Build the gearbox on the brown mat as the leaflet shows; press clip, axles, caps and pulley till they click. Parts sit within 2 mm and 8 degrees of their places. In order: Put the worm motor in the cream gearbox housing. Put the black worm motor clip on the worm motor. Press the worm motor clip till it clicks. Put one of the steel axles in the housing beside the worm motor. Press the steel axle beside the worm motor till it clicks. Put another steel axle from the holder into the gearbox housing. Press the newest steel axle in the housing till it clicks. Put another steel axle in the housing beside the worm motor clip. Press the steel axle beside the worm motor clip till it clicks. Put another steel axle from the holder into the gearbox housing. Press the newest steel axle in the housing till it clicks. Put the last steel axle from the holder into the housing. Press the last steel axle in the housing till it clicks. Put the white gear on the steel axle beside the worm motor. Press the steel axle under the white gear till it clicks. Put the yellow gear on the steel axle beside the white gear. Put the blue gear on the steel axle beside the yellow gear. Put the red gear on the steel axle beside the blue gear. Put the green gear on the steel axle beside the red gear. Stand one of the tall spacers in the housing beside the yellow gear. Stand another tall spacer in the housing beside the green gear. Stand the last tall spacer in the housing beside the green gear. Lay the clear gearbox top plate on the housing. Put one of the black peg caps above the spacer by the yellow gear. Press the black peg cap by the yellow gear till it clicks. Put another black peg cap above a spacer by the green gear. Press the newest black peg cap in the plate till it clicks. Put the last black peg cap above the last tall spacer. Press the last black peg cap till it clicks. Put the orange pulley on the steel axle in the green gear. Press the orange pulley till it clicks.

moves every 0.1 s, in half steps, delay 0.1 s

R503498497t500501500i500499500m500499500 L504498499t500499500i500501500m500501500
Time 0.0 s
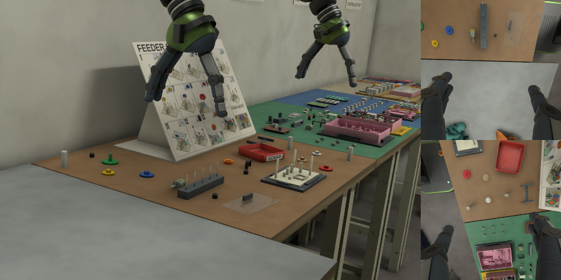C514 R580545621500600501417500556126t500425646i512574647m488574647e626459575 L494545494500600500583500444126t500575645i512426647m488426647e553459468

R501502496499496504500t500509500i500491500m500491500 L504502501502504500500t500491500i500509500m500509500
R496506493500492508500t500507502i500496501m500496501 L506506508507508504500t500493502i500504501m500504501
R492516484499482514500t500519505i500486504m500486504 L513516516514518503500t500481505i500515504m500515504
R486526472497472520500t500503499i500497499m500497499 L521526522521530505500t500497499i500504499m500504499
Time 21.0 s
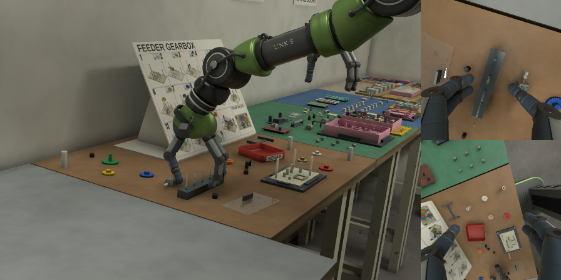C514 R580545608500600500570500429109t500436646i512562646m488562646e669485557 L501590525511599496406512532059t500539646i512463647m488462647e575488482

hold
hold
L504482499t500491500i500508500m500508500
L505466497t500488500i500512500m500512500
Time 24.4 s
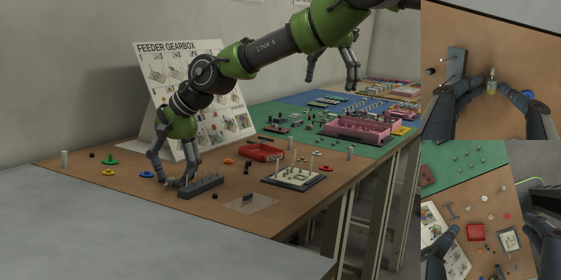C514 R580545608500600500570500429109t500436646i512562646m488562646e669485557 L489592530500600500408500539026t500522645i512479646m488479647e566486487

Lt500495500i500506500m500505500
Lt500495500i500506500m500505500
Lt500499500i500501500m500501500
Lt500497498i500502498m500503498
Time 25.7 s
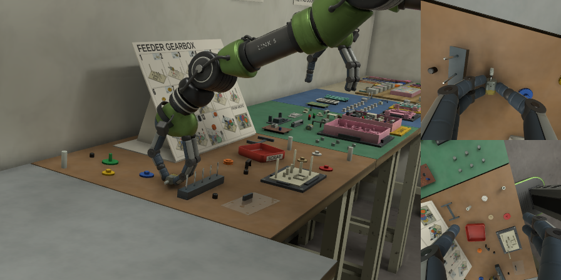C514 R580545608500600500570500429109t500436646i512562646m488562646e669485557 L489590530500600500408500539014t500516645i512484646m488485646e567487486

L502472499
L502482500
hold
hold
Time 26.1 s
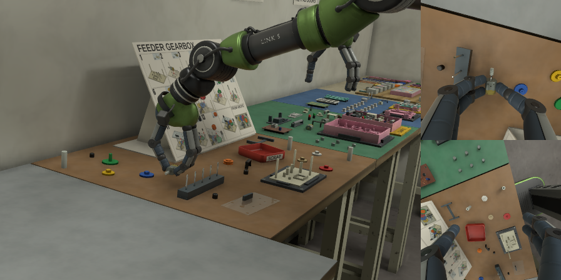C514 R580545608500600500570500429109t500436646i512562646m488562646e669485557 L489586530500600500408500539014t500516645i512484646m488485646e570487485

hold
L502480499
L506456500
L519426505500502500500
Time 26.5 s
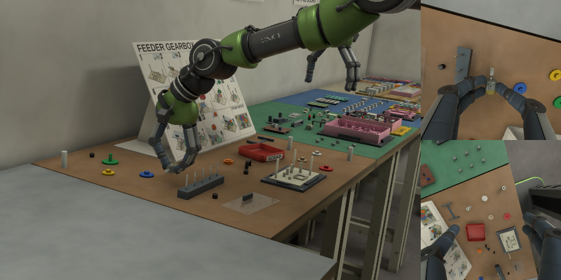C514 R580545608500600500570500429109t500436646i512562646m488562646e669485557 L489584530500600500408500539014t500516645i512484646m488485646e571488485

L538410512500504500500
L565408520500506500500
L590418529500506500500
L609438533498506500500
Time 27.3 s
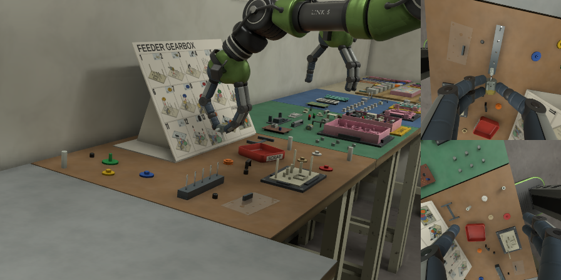C514 R580545608500600500570500429109t500436646i512562646m488562646e669485557 L515563539499600499410500544014t500516645i512484646m488485646e590489472

L628520540
L626532540500506500500
L622542539
L616556537498506500500
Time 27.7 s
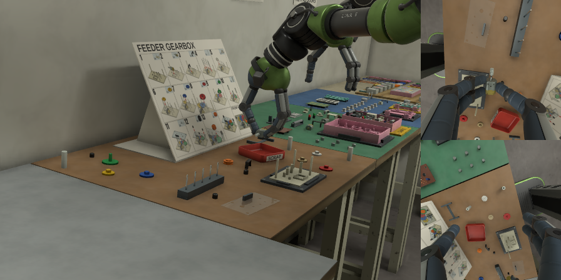C514 R580545608500600500570500429109t500436646i512562646m488562646e669485557 L537567546498600498412499547014t500516645i512484646m488485646e593489465

L609566535498506500500
L592574529
L571574522500504498500
L546564514500504498500
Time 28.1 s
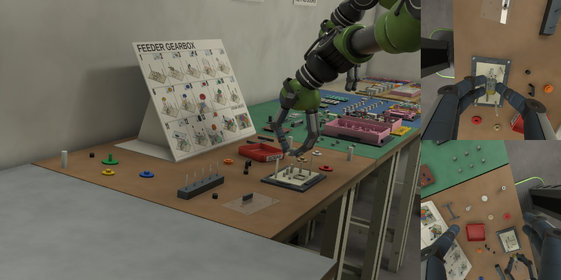C514 R580545608500600500570500429109t500436646i512562646m488562646e669485557 L554578551498600497413500549014t500516645i512484646m488485646e589489466

L529548507
L514528503
hold
hold
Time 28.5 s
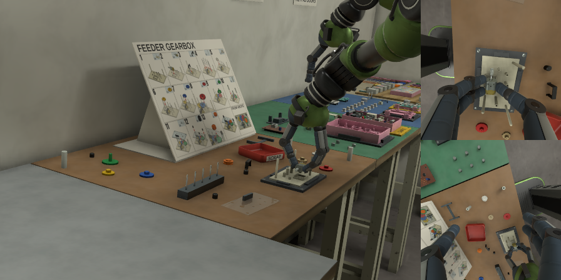C514 R580545608500600500570500429109t500436646i512562646m488562646e669485557 L559586553498600497414500551014t500516645i512484646m488485646e588489471

L500500498
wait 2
L502502499504500501500
L502506499
L502508499504500501500
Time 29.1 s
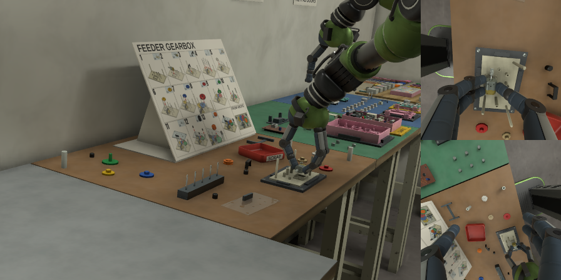C514 R580545608500600500570500429109t500436646i512562646m488562646e669485557 L559586553498600498414500551014t500516645i512484646m488485646e588489471

L502508499
L502508500
L502510499
L500510498
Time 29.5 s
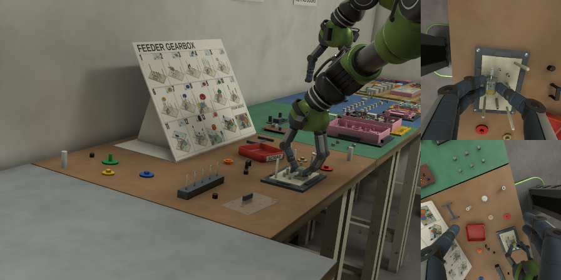C514 R580545608500600500570500429109t500436646i512562646m488562646e669485557 L559588553498600499414499551014t500516645i512484646m488485646e588489471

L500508498
L500504500
hold
hold
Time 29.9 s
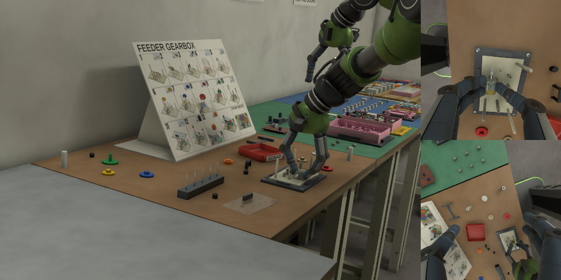C514 R580545608500600500570500429109t500436646i512562646m488562646e669485557 L559589553498600499414499551014t500516645i512484646m488485646e587489471

Lt500495499i500506498m500505499
Lt500498500i500502500m500502500
Lt500501500i500499500m500499500
Lt500502499i500498500m500498500
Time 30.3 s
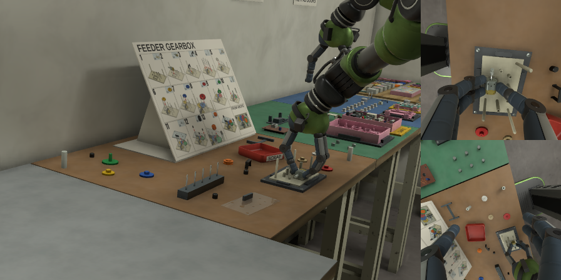C514 R580545608500600500570500429109t500436646i512562646m488562646e669485557 L559589553498600499414499551015t500517645i512484647m488485646e587489471

Lt500502499i500497500m500497500
hold
Lt500501500
L500496500m500498500
L500490498
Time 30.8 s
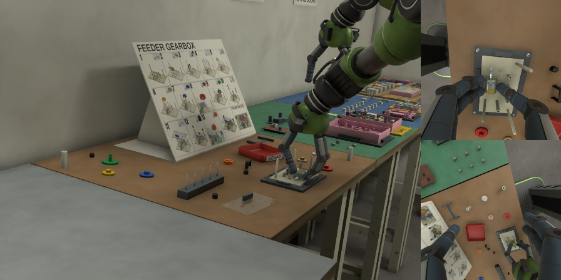C514 R580545608500600500570500429109t500436646i512562646m488562646e669485557 L559589553498600499414499551020t500519645i512481647m488482646e587489472

L500484498500500498500
L503482497t500501501m500499501
L507482496501500496500
L515484489t500501501
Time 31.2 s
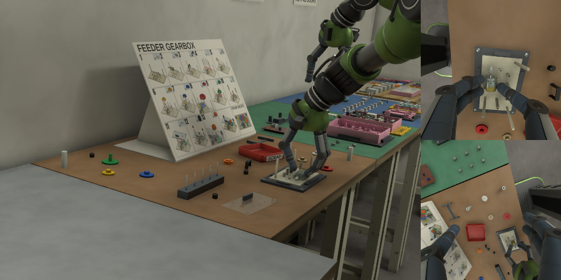C514 R580545608500600500570500429109t500436646i512562646m488562646e669485557 L559587553499600499414499551021t500519645i512481647m488481646e588489470

L522488487499500496500t500501500
L527492484
L522498487
L515502489500500498500
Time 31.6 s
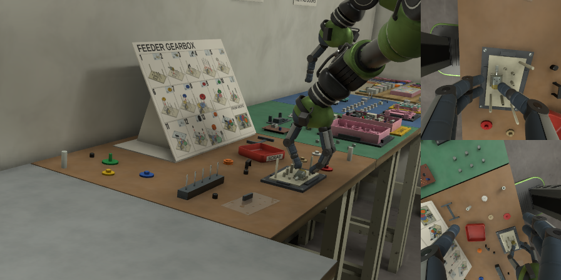C514 R580545608500600500570500429109t500436646i512562646m488562646e669485557 L562585551501600499414501551023t500520645i512481647m488480647e588489467

L507504496500500498500
L505506497
L502508499
L500512498
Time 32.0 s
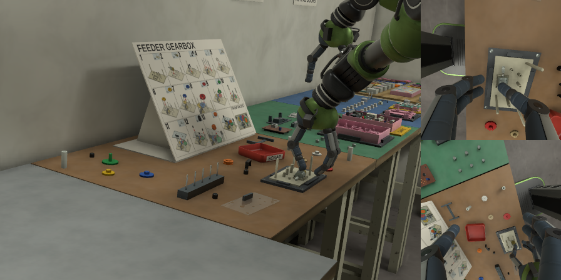C514 R580545608500600500570500429109t500436646i512562646m488562646e669485557 L564586550502600499414502551023t500521645i512481647m488480647e588489466

hold
hold
hold
L501498496t500503502
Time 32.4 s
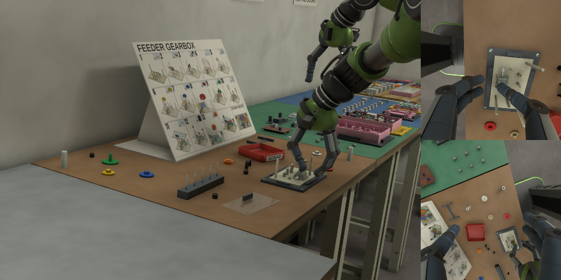C514 R580545608500600500570500429109t500436646i512562646m488562646e669485557 L564586550501600500414501551022t500519644i512481647m488480647e588489467

L503488497
L501472496t500503502
L500458500
L500450500t500499500
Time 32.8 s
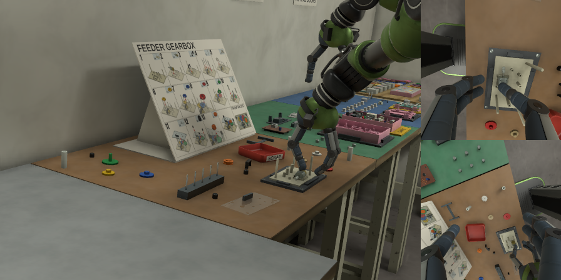C514 R580545608500600500570500429109t500436646i512562646m488562646e669485557 L564585550502600499414502551024t500522646i512481647m488480647e588489465

L502450499t500499499
L502464499
hold
hold
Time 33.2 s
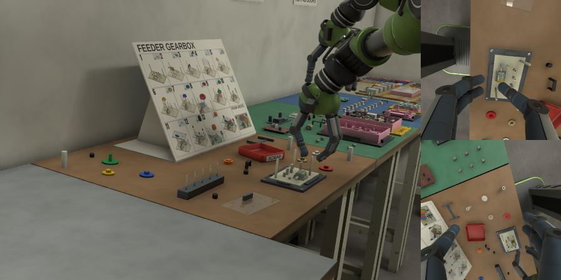C514 R580545608500600500570500429109t500436646i512562646m488562646e669485557 L564577550502600499414502551024t500521646i512481647m488480647e588489462

hold
hold
L500498498
Re500506500 Le500506498
R500498498e500514500 Le501514494
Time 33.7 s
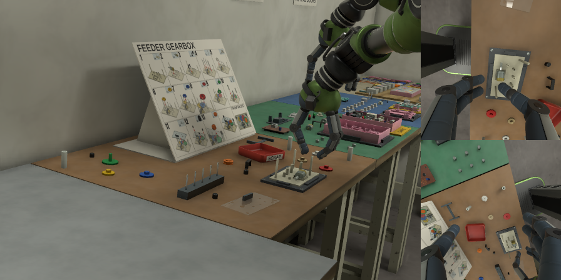C514 R580545608500600500570500429109t500436646i512562646m488562646e669485557 L564576550502600499414502551024t500521645i512481647m488480647e588489462

Re500524500 Le502522492
Re500532500 L500498500e500530490
Re500538500 Le501536488
Re498544500 Le501542488
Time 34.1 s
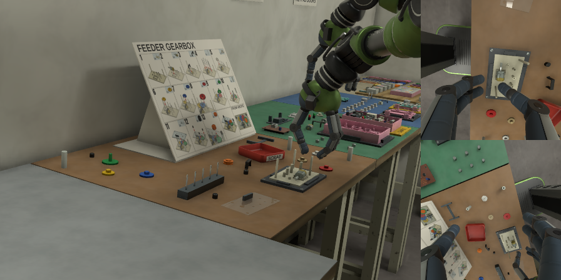C514 R580545608500600500570500429109t500436646i512562646m488562646e669488557 L564576550502600499414502551024t500521645i512481647m488480647e589491461

Re498550501 Le501546486
Re496554501 Le501550488
Re495556503 Le501552488
Re493556502 Le500552490
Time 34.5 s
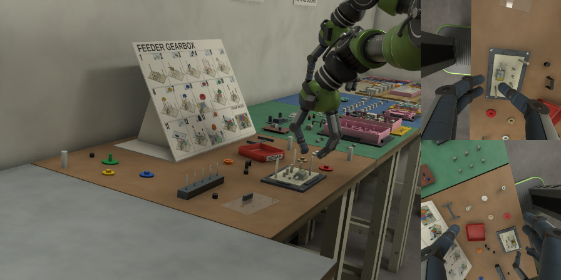C514 R580545608500600500570500429109t500436646i512562646m488562646e669496557 L564576550502600499414502551024t500521645i512481647m488480647e589499459

Re491554504 Le500550490
Re491552504 Le502546492
Re491546504 L500500498e501542494
Re491540504 Le501538496
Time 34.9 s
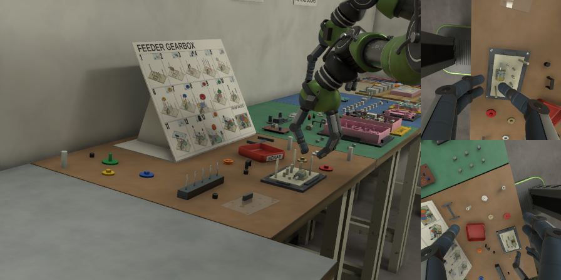C514 R580545608500600500570500429109t500436646i512562646m488562646e668505558 L564576550502600499414502551024t500521645i512481647m488480647e589507457

Re493534504 Le500530498
hold
R500500500e496516501 L502502500e500514500
hold
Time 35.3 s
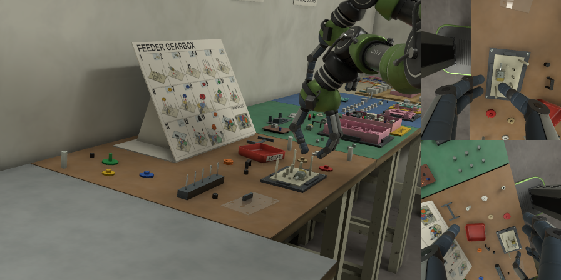C514 R580545608500600500570500429109t500436646i512562646m488562646e667511559 L564576550502600499414502551024t500521645i512481647m488480647e589513456

hold
hold
hold
R495504495500504500500t500508500i500491500m500491500 L490486489500498500500
R486506488500510500500t500511500i500487500m500487500 L477472478500492500500
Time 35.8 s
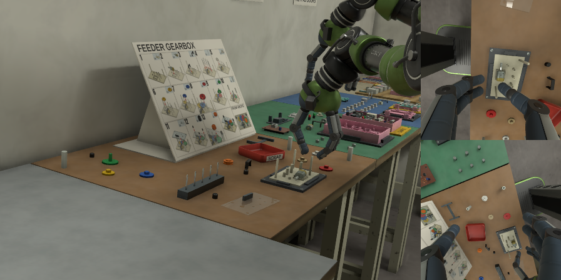C514 R580545608500600500570500429109t500436646i512562646m488562646e667512559 L564576550502600499414502551024t500521645i512481647m488480647e589514456

R472512479500520500500t500511500i500488500m500488500 L451462457500482500500
R460516469500528500500t500511500i500488500m500488500 L429462439500472502500
R450524461500536500500t500511500i500487500m500487500 L408466421500464502500
R441530456500544500500t500511500i500488500m500488500 L398472413500458502500
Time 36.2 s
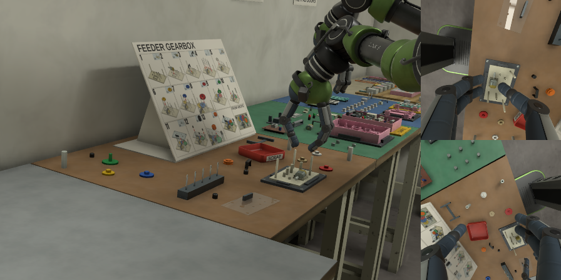C514 R575547604500600500561500421080t500450646i512547646m488547646e665513562 L556570543502600499409502541024t500521645i512481647m488480647e592513453

R436536451500548500500t500511500i500488500m500488500 L395478410501456502500
R433540448500552500500t500511500i500488500m500488500 L393482409501456502500
R431544448500554500500t500512500i500488500m500488500 L393486407499456504500
R431546448500554500500t500512500i500494500m500494500 L391488407499456504500
